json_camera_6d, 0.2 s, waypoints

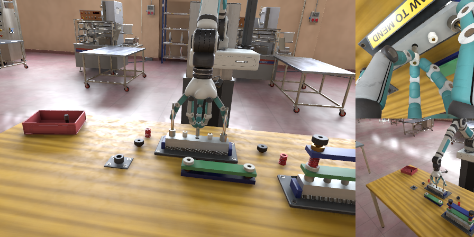R 68 12 798, -5 93 37, -13 36 -92, 11, tips 0 -13 146, 89 -29 145, 8 11 146, -8 11 146, -90 -29 145. Camera 411, 4 -93 -37
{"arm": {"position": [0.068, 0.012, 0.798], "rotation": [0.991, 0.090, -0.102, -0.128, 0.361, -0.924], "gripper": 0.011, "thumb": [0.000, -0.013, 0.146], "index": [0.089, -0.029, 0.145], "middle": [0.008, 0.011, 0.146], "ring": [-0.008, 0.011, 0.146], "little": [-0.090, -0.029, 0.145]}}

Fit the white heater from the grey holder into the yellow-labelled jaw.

{"arm": {"position": [0.067, 0.020, 0.801], "rotation": [0.991, 0.090, -0.102, -0.128, 0.361, -0.924], "gripper": 0.000, "thumb": [0.000, 0.002, 0.136], "index": [0.089, -0.029, 0.145], "middle": [0.000, -0.001, 0.138], "ring": [0.001, -0.001, 0.138], "little": [-0.089, -0.029, 0.145]}}
